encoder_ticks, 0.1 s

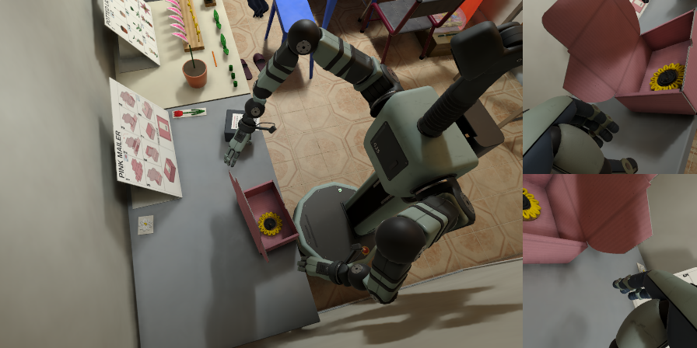R joints 126 21 -6 104 -26 1 -56, 518 -231 121, 2 2 -100, 79 62 3, 81, tips 13 -20 98, 18 96 101, 4 99 100, -11 100 97. L joints 128 6 -33 132 -62 19 -61, 401 226 144, 3 -14 -99, -87 48 -9, 32, tips 13 -17 105, 17 -62 105, 3 -61 106, -10 -62 102. Torso joints 777. Base. Camera 634 304 1161, -15 -38 -91, -96 28 4
3481,2291,1980,3230,1757,2061,1412,81,13,-20,98,18,96,101,4,99,100,-11,100,97,3502,2115,1668,3554,1345,2265,1358,32,13,-17,105,17,-62,105,3,-61,106,-10,-62,102,777,0,0,2048

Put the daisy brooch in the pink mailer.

3476,2290,1982,3222,1758,2057,1415,81,13,-20,98,18,99,99,4,100,100,-11,99,96,3500,2113,1671,3548,1348,2264,1365,32,13,-17,105,17,-62,105,3,-62,105,-10,-62,102,777,29,-24,2099
